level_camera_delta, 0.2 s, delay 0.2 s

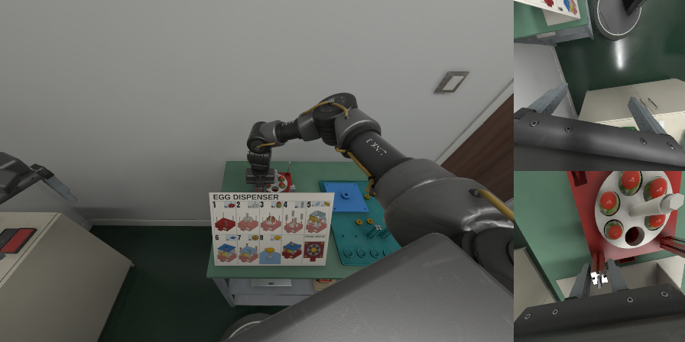R 13 653 497, 0 100 0, 100 0 -1, 30. L -403 312 166, 0 100 0, -39 0 -92, 110. Base. Camera 773, 0 73 69, 100 0 0

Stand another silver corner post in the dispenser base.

R500476500 L500500500 B500500500
